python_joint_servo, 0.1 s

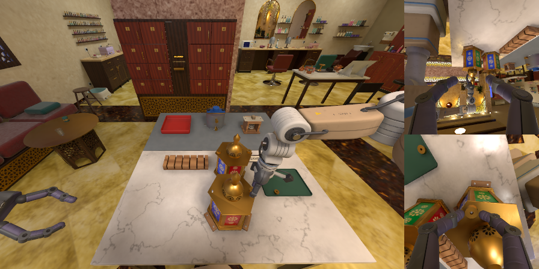R joints 98 40 -109 115 -72 0 20, 348 -256 204, 1 5 -100, -80 60 2, 25, tips 0 -21 146, 0 20 147. L joints 69 90 -74 109 -54 46 -51, 304 328 320, 9 -82 -57, 99 11 0, 49, tips 0 33 146, 0 -32 147. Torso joints 623. Base. Camera 101 -12 704, 77 -12 -63, -15 -99 0
right.servo_j([1.719, 0.702, -1.904, 2.004, -1.253, 0.002, 0.352])
right.gripper.move(0.025)
right.move_thumb(0.000, -0.021, 0.146)
right.move_index(0.000, 0.020, 0.147)
left.servo_j([1.204, 1.572, -1.293, 1.911, -0.939, 0.805, -0.893])
left.gripper.move(0.049)
left.move_thumb(0.000, 0.033, 0.146)
left.move_index(0.000, -0.032, 0.147)
torso.move(0.623)
base.move(0.000, 0.000, 0.000)

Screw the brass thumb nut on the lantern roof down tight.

right.servo_j([1.779, 0.693, -1.950, 2.012, -1.228, 0.045, -0.065])
right.gripper.move(0.028)
right.move_thumb(0.000, -0.022, 0.146)
right.move_index(0.000, 0.022, 0.147)
left.servo_j([1.213, 1.573, -1.283, 1.914, -0.951, 0.809, -0.885])
left.gripper.move(0.050)
left.move_index(0.000, -0.033, 0.146)
torso.move(0.619)
